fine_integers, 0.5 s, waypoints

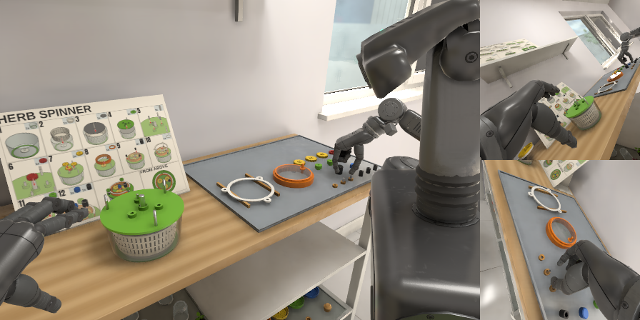R 164 -566 50, 0 0 -100, 99 10 0, 15, tips 15 26 125, 15 68 126, 6 43 74, -10 40 66, -21 39 60. L 501 157 182, 15 -75 -64, -12 63 -77, 96, tips 15 12 123, 21 -106 124, 4 -106 125, -13 -107 122, -28 -104 102. Base. Camera 182 385 467, 30 -86 -40, -94 -34 2
16419,-56577,4966,21000,23332,21,1474,1507,2580,12454,1537,6794,12588,617,4314,7419,-953,4014,6594,-2099,3881,5960,50149,15674,18186,-2580,27622,-12849,9600,1506,1200,12308,2109,-10566,12423,399,-10620,12530,-1253,-10690,12154,-2814,-10438,10222,0,0,0

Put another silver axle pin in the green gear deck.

16335,-55646,3315,21028,23329,42,150,1517,3419,12456,1644,5623,12605,610,4330,7395,-956,4020,6594,-2076,3874,5964,50157,15667,18182,-2592,27623,-12878,9600,1506,1200,12309,2109,-10565,12424,399,-10619,12530,-1253,-10690,12154,-2814,-10437,10222,7,4,2
